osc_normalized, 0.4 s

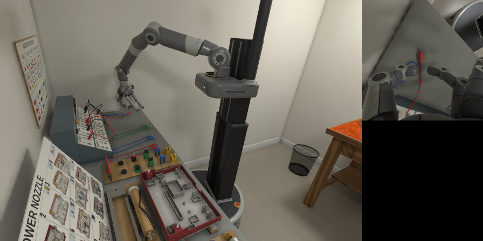R 578 -366 58, -6 6 -100, -73 68 9, 19, tips 0 -22 158, 30 125 157, 0 20 160, -30 123 158. Base. Camera 566 1035 609, -26 -87 -43, -96 26 6

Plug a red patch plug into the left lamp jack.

[-0.051, -0.050, -0.240, 0.000, 0.004, 0.063, 0.75, 0.000, 0.000, 0.000, 0.000, 0.000, 0.000, 0.000, 0.000, 0.000, 0.000, 0.000, 0.000, 0.000, 0.000, 0.000]
